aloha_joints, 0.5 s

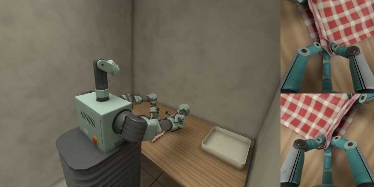R joints 66 6 -43 33 121 -130 73, 576 -65 837, -36 45 -81, 91 0 -41, 1, tips 0 -12 146, 6 4 145, -5 4 144. L joints 71 2 -46 19 118 -124 62, 584 61 832, -36 -45 -81, -91 0 41, 2, tips 0 11 146, 7 -5 146, -6 -5 144. Torso joints 356. Base. Camera -294 -566 1531, 68 64 -36, 69 -72 2
[1.233, 0.026, -0.797, 0.332, 2.067, -2.172, 1.088, 0.01, 0.000, 0.011, 0.146, 0.007, -0.005, 0.146, -0.006, -0.005, 0.144, 1.159, 0.097, -0.747, 0.568, 2.103, -2.260, 1.272, 0.01, 0.000, -0.012, 0.146, 0.006, 0.004, 0.145, -0.005, 0.004, 0.144, 0.356, 0.000, 0.000, 0.000]

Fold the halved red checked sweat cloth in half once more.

[1.234, 0.027, -0.797, 0.331, 2.067, -2.172, 1.087, 0.13, 0.000, 0.018, 0.146, 0.015, -0.008, 0.147, -0.014, -0.008, 0.147, 1.159, 0.097, -0.746, 0.567, 2.104, -2.261, 1.272, 0.13, 0.000, -0.017, 0.147, 0.014, 0.008, 0.147, -0.015, 0.008, 0.147, 0.356, 0.000, 0.000, 0.000]
